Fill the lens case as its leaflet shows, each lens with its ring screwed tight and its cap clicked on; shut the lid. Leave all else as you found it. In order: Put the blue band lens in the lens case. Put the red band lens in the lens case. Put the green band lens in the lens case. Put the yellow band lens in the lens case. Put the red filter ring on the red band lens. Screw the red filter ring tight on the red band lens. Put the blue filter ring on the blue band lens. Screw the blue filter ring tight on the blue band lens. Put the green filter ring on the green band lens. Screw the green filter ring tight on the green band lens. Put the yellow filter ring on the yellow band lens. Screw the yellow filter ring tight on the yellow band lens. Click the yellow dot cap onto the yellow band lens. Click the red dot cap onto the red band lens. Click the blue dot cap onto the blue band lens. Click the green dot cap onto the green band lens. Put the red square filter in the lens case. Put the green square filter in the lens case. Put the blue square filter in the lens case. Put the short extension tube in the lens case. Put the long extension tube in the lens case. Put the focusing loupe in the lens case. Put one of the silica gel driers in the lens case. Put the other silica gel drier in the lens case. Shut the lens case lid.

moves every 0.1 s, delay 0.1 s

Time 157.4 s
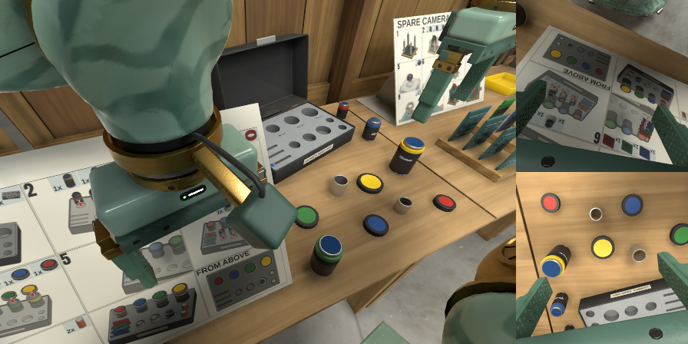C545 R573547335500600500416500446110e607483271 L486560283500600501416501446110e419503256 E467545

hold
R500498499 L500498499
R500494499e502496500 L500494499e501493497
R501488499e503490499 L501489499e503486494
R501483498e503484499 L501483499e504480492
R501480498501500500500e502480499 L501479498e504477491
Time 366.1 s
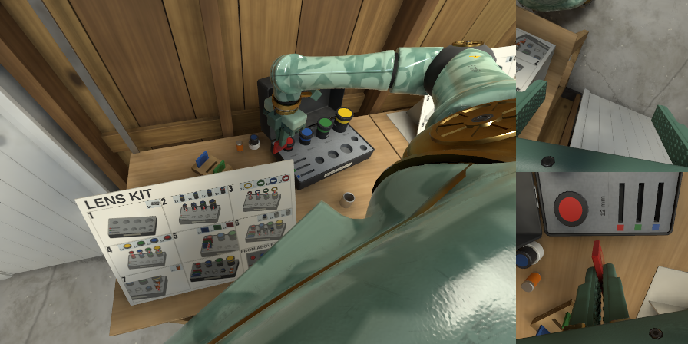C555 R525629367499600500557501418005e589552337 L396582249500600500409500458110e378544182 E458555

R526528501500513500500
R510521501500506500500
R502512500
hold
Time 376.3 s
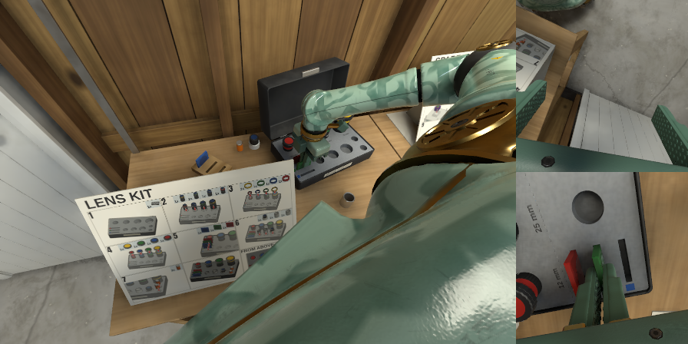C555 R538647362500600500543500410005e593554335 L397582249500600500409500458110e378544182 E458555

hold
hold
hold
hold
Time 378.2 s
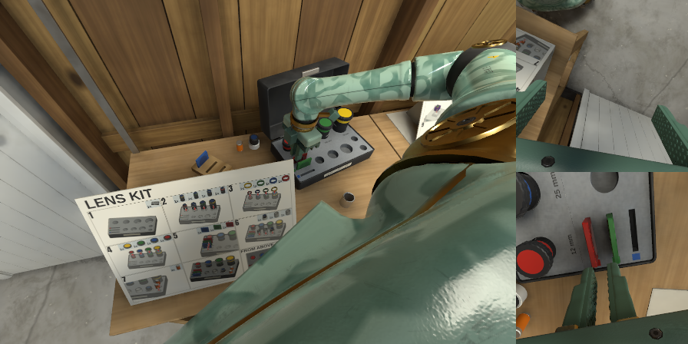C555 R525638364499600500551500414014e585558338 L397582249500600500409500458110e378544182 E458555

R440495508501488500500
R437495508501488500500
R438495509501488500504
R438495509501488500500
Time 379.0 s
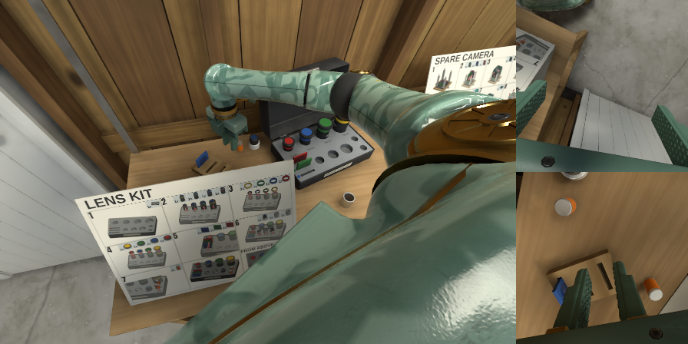C555 R474635371500600499577499436024e537571344 L397582249499600500409499458110e378544182 E458555

R453502507501491500500
R471508504501494501500
R488512502
R498510501
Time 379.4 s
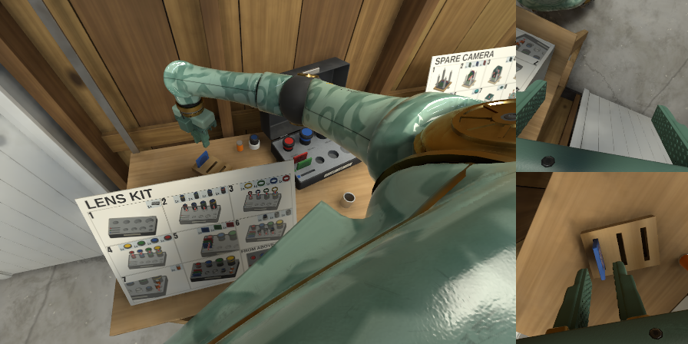C555 R458637373501600499584499445024e521571341 L397582249500600500409500458110e378544182 E458555

R501505501
hold
R501500500
R501500500
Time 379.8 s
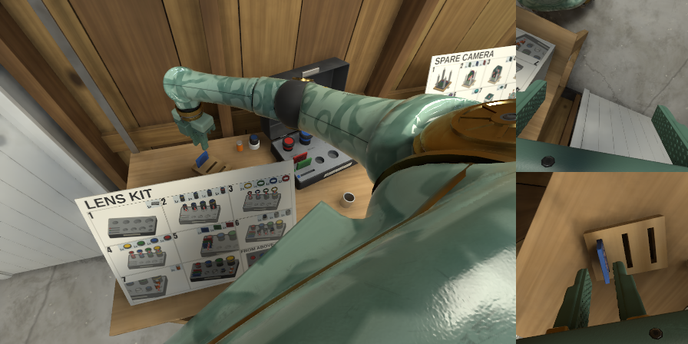C555 R457639373500600500583500445024e521572340 L397582249500600500409500458110e378544182 E458555

R499508497
R496517493
R495524492
R497525495
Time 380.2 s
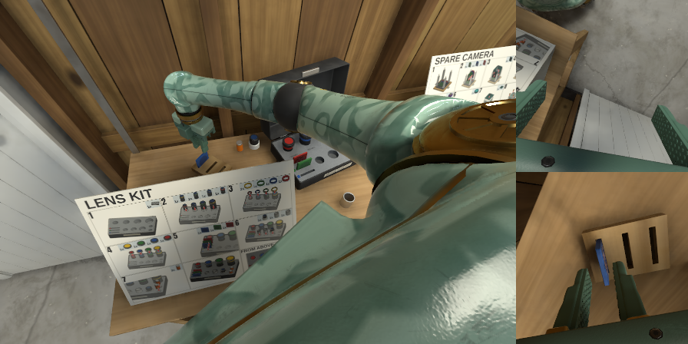C555 R456643372500600500583500445024e518574338 L397582249500600500409500458110e378544182 E458555

R499521498
R501515499
R500507500
R500502500
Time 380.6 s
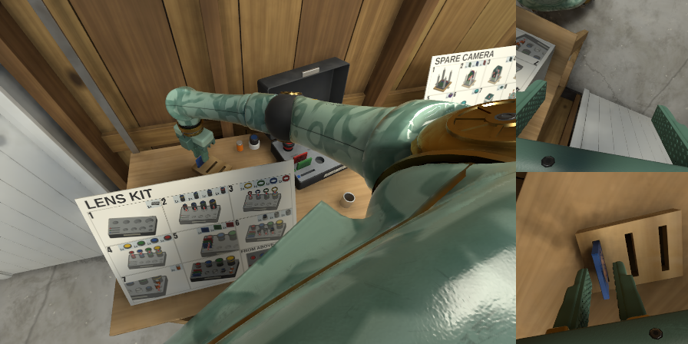C555 R456652371500600500583500445024e516576335 L397582249500600500409500458110e378544182 E458555

hold
R501499500500500500476
hold
hold
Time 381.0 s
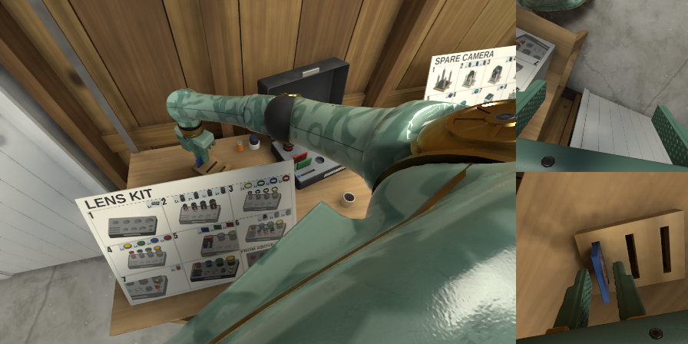C555 R456652371500600500583500445005e516576335 L397582249500600500409500458110e378544182 E458555

hold
hold
hold
R501487500
R504474499500501500500
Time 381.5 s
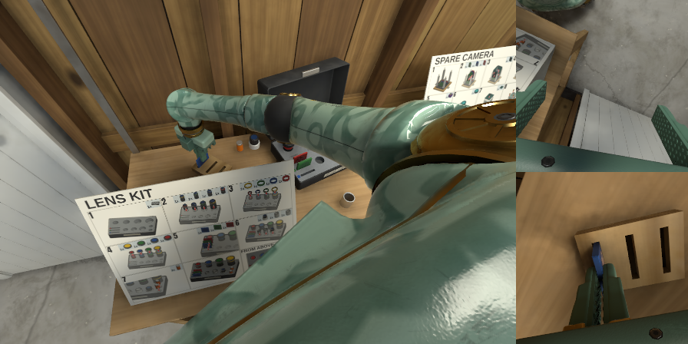C555 R456651371500600500583500445005e517576336 L397582249500600500409500458110e378544182 E458555

R520463495500504500500e537490520
R538460491499507500500
R551459488499509500500
R556462487498509499500
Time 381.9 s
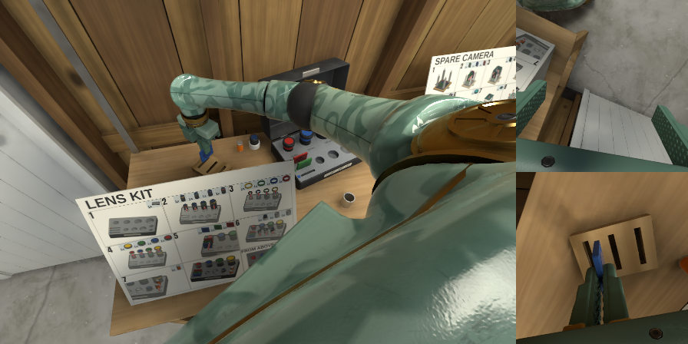C555 R466636369499600501579501439005e537571344 L397582249500600500409500458110e378545182 E458555

R561468487498509499500
R565477487498509499500
R568486488499509499500
R569493488499508499500
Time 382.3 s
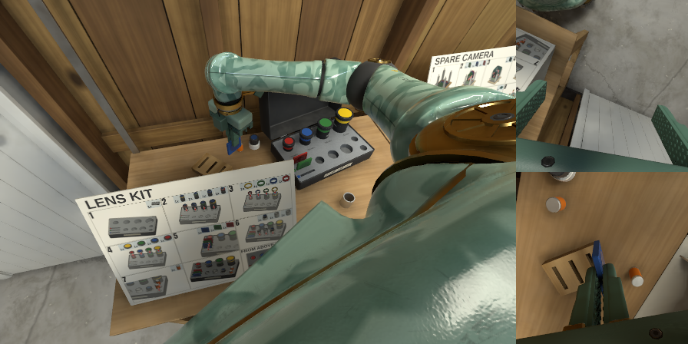C555 R491624364499600501571501430005e565563346 L397582249500600500409500458110e378545182 E458555

R570500488498507499500
R569504489498508499500
R569509489499510500500
R566514490499512500500
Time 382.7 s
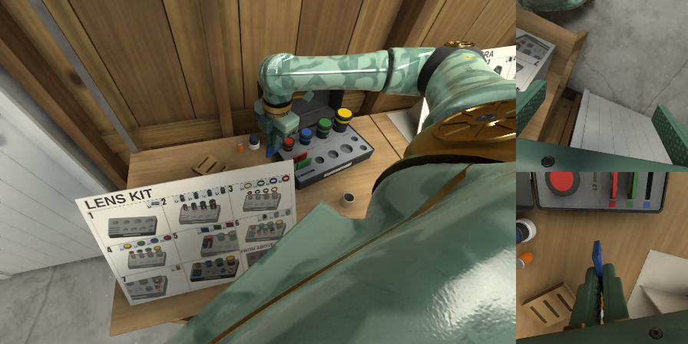C555 R519625359500600500562500422005e590551337 L396582249500600500409500458110e378545182 E458555

R555524491499514500500
R539532494500515500500
R521530497500511500500
R509523498
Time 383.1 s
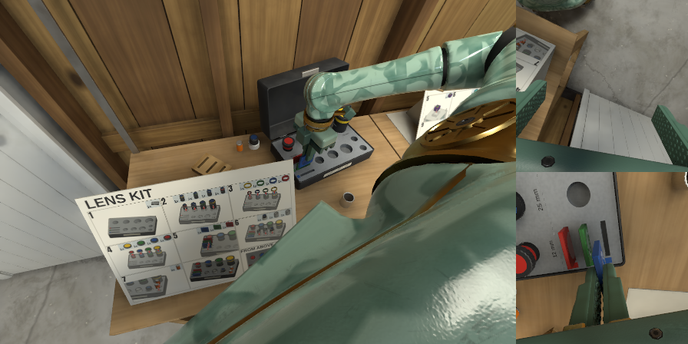C555 R539636356500600500545500411005e598545332 L396582249500600500409500458110e378545182 E458555

R502512499
hold
hold
hold
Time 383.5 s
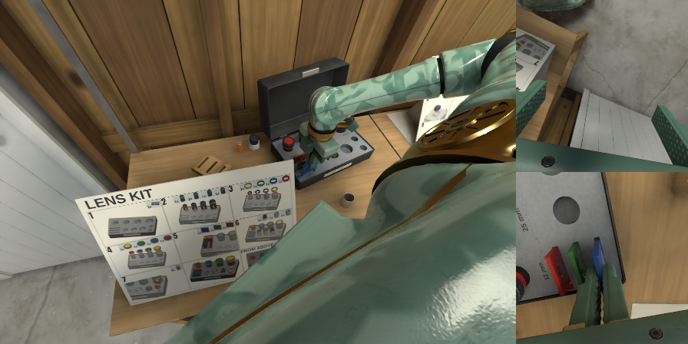C555 R540640356500600500544500410005e597546332 L396582249500600500409500458110e378545182 E458555

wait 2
R500502500
R500504500
R500505500
R500505501
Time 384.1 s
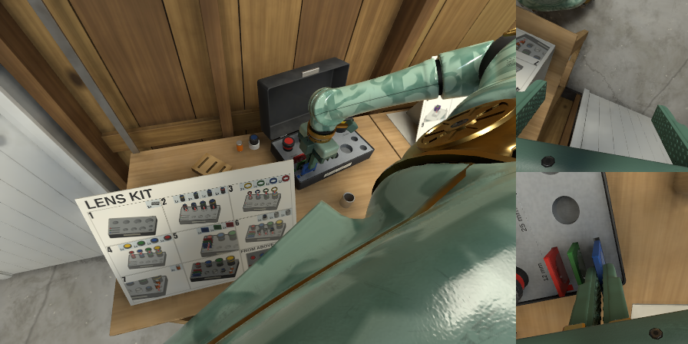C555 R540641356500600500544500410005e597547333 L397582249500600500409500458110e378545182 E458555

R500506500
R500506500
R500506499
R500505500
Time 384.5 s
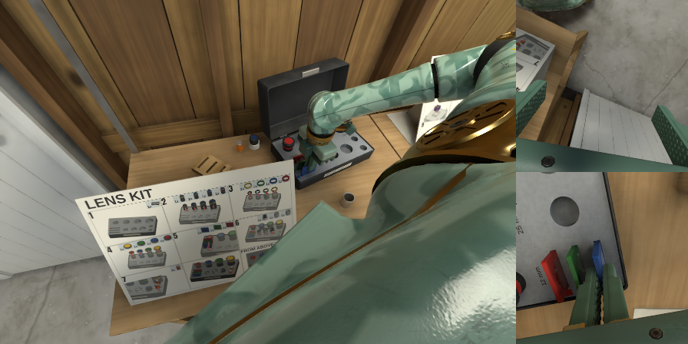C555 R540644356500600500544500410005e596549333 L397582249500600500409500458110e378545182 E458555

R500505500
R501505500
R501505500
R500505500
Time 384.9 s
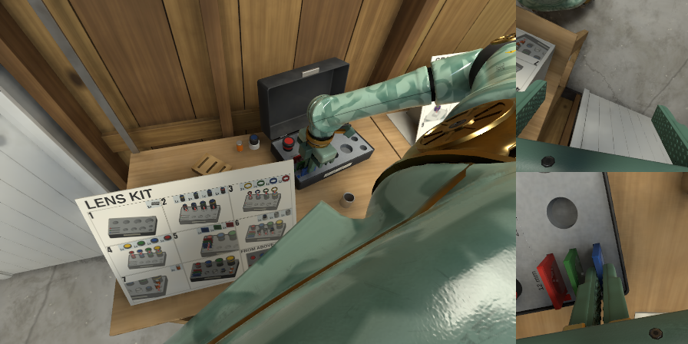C555 R541646356500600500544500410005e596550333 L397582249500600500409500458110e378545182 E458555

R499505499
R500500500
hold
R500500500
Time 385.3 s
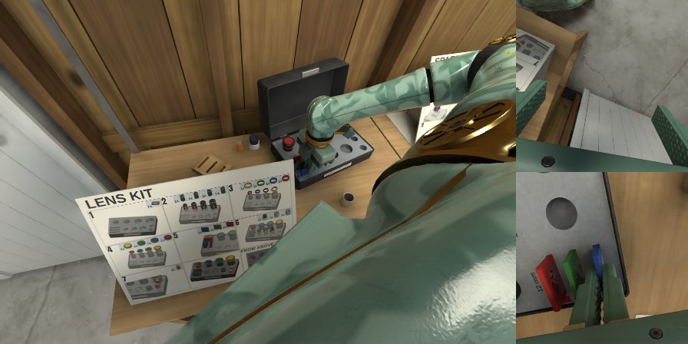C555 R541647356500600500544500410005e595550333 L397582249500600500409500458110e378545182 E458555

hold
hold
hold
R499500499500500500515
R499500499500500500508
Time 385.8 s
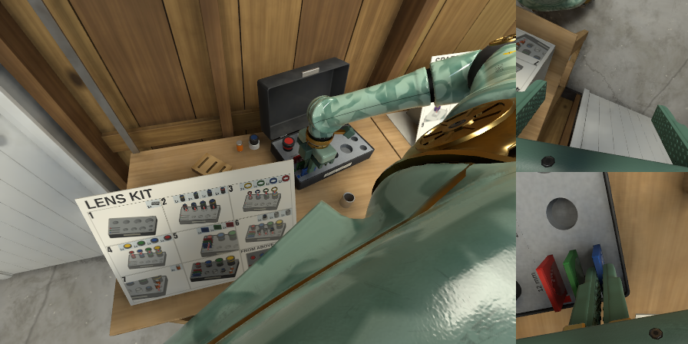C555 R541647356500600500544500410005e595550333 L396582249500600500409500458110e378545182 E458555

hold
hold
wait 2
R501496500
R501487500
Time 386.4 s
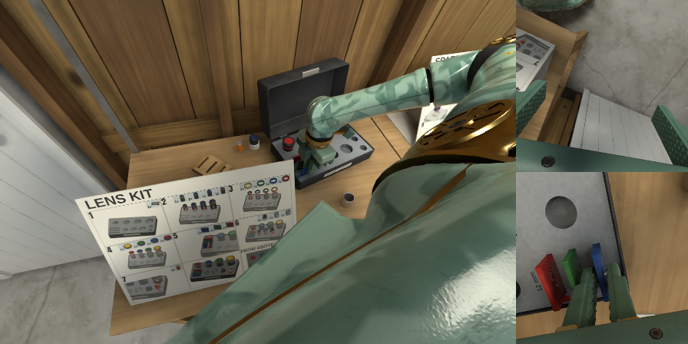C555 R540646356500600500544500410013e596550333 L397582249500600500409500458110e378545182 E458555

R504480497500500500504
R516482489
R530489480500500500510
R543495472
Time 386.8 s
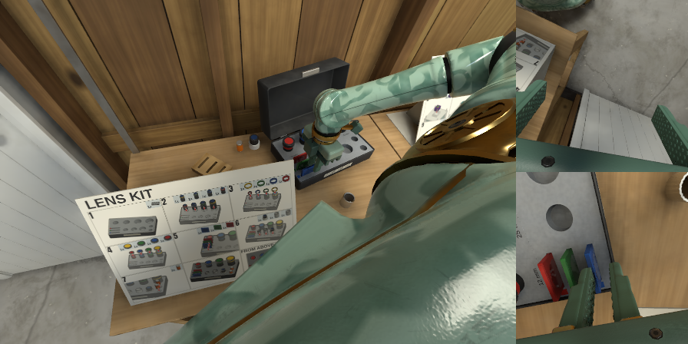C555 R547640352500600501544500410023e600541330 L397582249500600500409500458110e378545182 E458555

R549499467499501500507
R552500465
R553500464500500500507
R553500464500500500500e507469483
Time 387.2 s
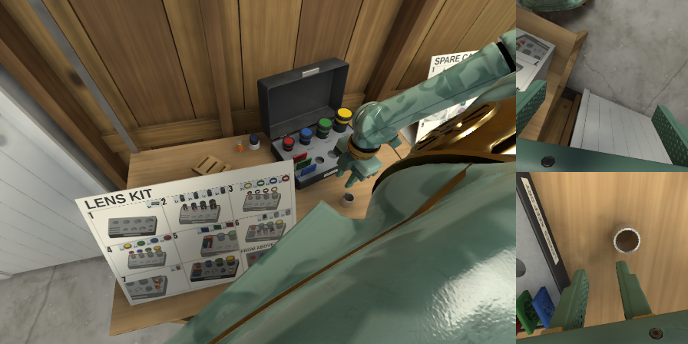C555 R568640338500600501544501410037e605524323 L396582249500600500409500458110e378545182 E458555

R553501464499500500506e507475483
R553501465e507481482
R551501466500500500505e507486482
R544503469e508493483
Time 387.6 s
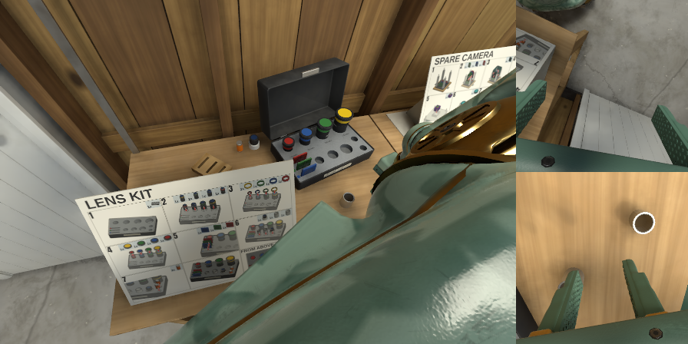C555 R590640324500600501544501410048e608515316 L397582249500600500409500458110e378545182 E458555

R535507475e509502486
R521512486e508510492
R508513495
R502509499
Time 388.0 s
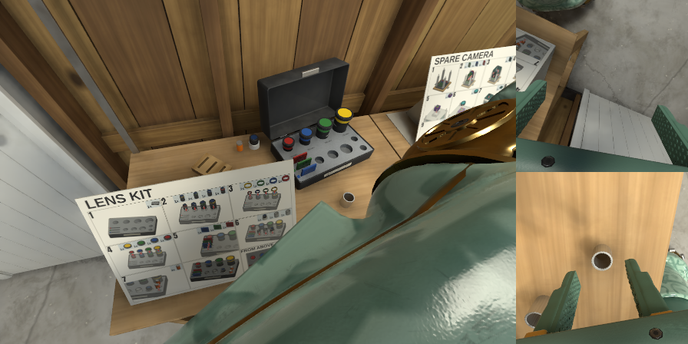C555 R599644317500600501544501410048e611518312 L396582249500600500409500458110e378545182 E458555

hold
hold
R497507499
R494516499
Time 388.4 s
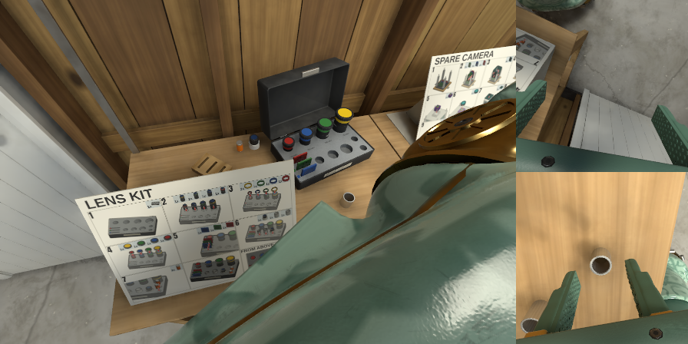C555 R599646316500600500544500410048e612520312 L396582249500600500409500458110e378545182 E458555

R493522499
R495522499
R498517500
R500511500
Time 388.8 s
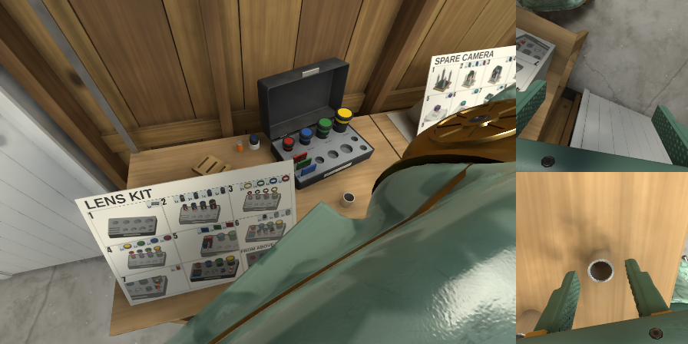C555 R597655316500600500544500410048e612529314 L397582249500600500409500458110e378545182 E458555

R500505499
hold
hold
R500500500500500500460
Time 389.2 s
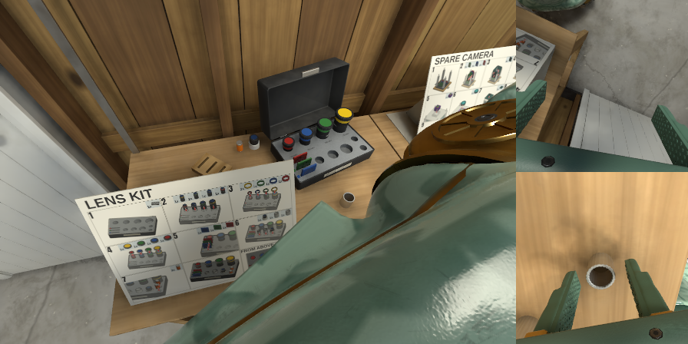C555 R597656316500600500544500410048e612530315 L396582249500600500409500458110e378545182 E458555

R500500500499500500460
R500500500499500500460
R500500500500500500490
R500499500501500500490
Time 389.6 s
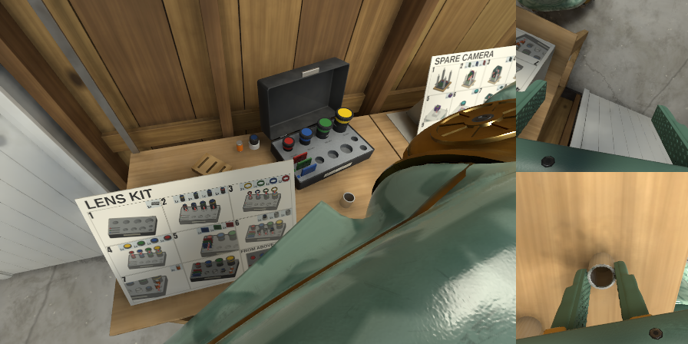C555 R597656316500600500544500410026e612530315 L396582249500600500409500458110e378545182 E458555

R500499500500500500490
hold
hold
hold
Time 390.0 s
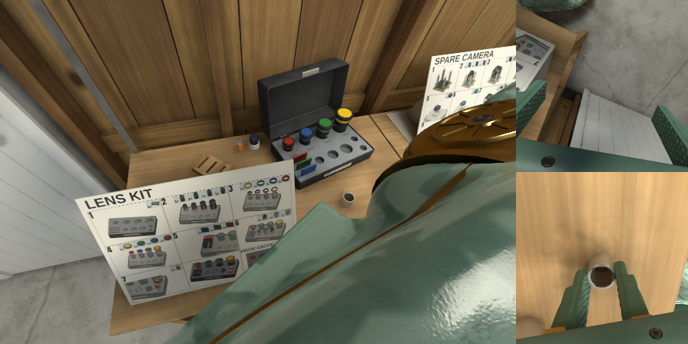C555 R597656316500600500544500410026e612530316 L396582249500600500409500458110e378545182 E458555

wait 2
R500489500
R497479504
R485478519
R471483534e491490511
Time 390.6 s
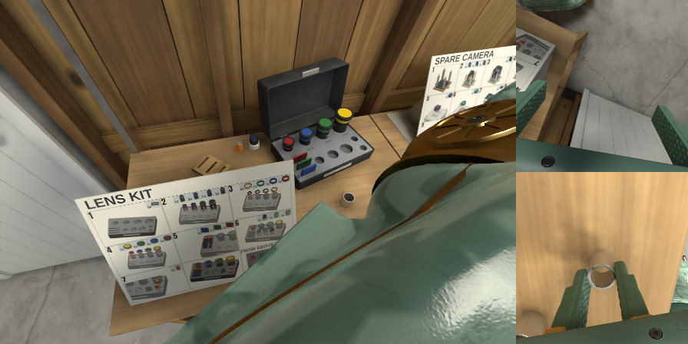C555 R596651318500600500544500410026e611524316 L396582249500600500409500458110e378545182 E458555

R461488543500500500500e490498515
R460489545e492503513
R463489542e493508511
R465490540
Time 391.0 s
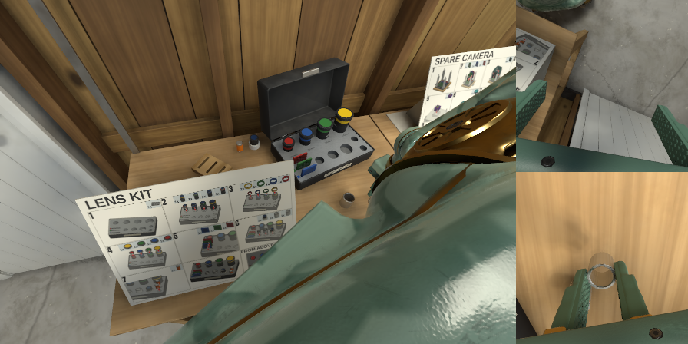C555 R581646335500600500544500410026e607525321 L396582249500600500409500458110e378545182 E458555

R464490541
R462489544
R462488545
R463490543
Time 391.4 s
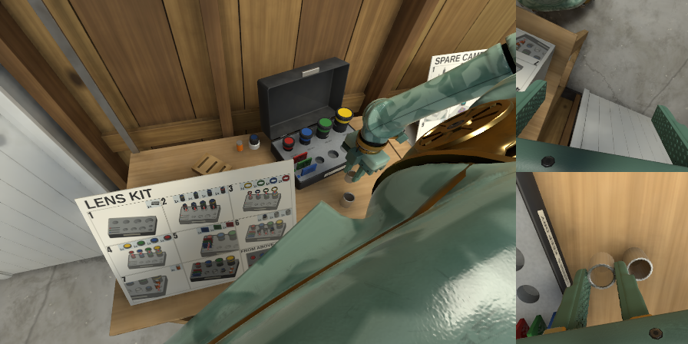C555 R566641353500600499543500410026e604533326 L397582249500600500409500458110e378544182 E458555

R466495539501500500500
R471502533
R483509520
R493513508
